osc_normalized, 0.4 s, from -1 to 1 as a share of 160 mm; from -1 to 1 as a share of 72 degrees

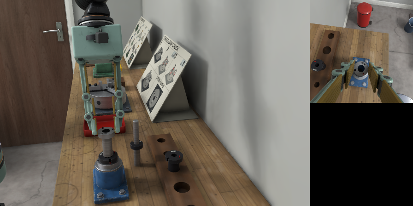R 560 -413 188, 1 -41 -91, -100 0 -1, 41. Camera 557 -1085 530, 17 90 -40, 98 -19 -1

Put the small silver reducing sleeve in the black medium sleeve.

[0.000, -0.001, -0.188, 0.000, 0.000, 0.000, 0.64]
